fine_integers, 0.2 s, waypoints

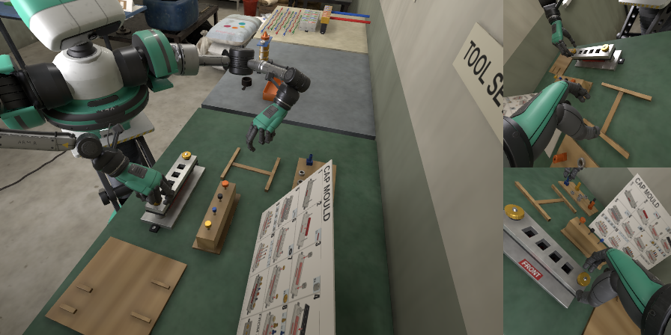R 428 -2 94, 1 0 -100, 63 77 1, 47, tips 15 16 124, 24 77 126, 7 77 125, -10 40 66, -22 39 59. L 437 366 135, -1 0 -100, 0 100 0, 63, tips 15 -8 125, 23 -85 126, 6 -86 126, -10 -40 66, -21 -39 59. Base. Camera 968 -104 702, -56 46 -70, 60 80 4
42751,-167,9448,10557,29539,73,4692,1514,1555,12441,2397,7744,12554,668,7750,12527,-959,4036,6629,-2155,3880,5926,43658,36632,13494,-39,-31335,-71,6273,1506,-806,12463,2333,-8534,12587,615,-8626,12589,-1005,-3990,6607,-2108,-3920,5932,0,0,0

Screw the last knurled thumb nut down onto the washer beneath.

42751,-167,9248,10518,29561,33,4690,1556,1520,12496,2395,7748,12552,666,7753,12524,-961,4039,6553,-2084,3945,5936,43530,36630,13516,-103,-31384,-30,6340,1496,-834,12463,2430,-8675,12580,614,-8609,12587,-1015,-4007,6543,-2166,-3921,5949,16,23,3
